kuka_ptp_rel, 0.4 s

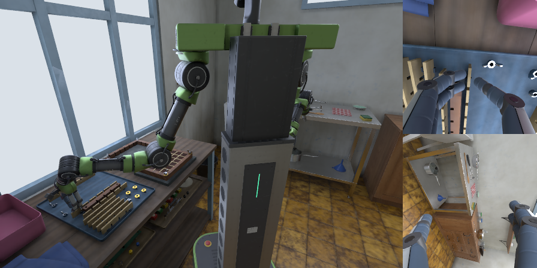R joints 48 2 131 0 -99 0, 431 -608 307, 65 -71 -28, 18 -21 96, 126, tips 0 -75 146, 12 74 147, -12 74 147. L joints 104 21 79 30 -74 129, -4 777 63, 0 0 -100, 57 82 0, 13, tips 0 16 145, 12 -15 147, -12 -15 147. Torso joints 620. Base. Camera -791 317 721, 91 -14 -40, -15 -99 -1

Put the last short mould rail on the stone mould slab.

L: PTP_REL {A1 0.01, A2 -0.04, A3 -0.08, A4 0.12, A5 0.37, A6 0.18}
L: GRIP(13.8)
